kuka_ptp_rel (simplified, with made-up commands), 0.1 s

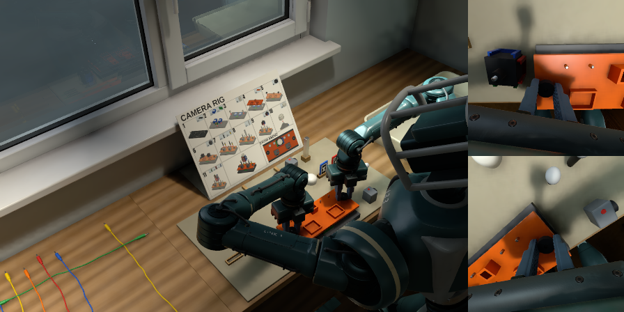R joints 95 36 -105 118 -92 78 108, 374 -107 71, 0 0 -100, -44 -90 0, 24. L joints 97 36 -107 118 89 -76 -112, 372 110 72, 0 0 -100, -24 -97 0, 24. Torso joints 300. Base. Camera -318 773 1188, 62 -43 -65, -61 -79 -5

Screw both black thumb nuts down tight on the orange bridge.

R: PTP_REL {A1 0.17, A2 -0.04, A3 -0.29, A4 0.00, A5 0.05, A6 -0.25, A7 4.12}
R: GRIP(13.5)
L: PTP_REL {A1 -0.05, A2 -0.01, A3 -0.04, A4 -0.01, A5 -0.07, A6 0.04, A7 0.01}
L: GRIP(13.3)
